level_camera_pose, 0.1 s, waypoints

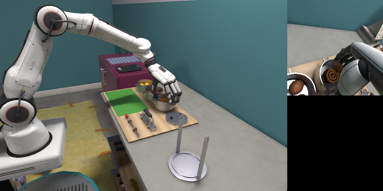R 116 441 852, 0 100 0, 88 0 -48, 102, tips 21 6 177, 30 130 178, 5 130 178, -18 125 172, -38 122 156. Base. Camera 508, 0 45 89, 100 0 0
R529610463500600500588500452102t500500500i500500500m500500500r500500500l500500500 B500500500

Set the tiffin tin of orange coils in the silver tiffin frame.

R529596463501600501588500452088t500521500i499488501m500490499r500501500l499506499
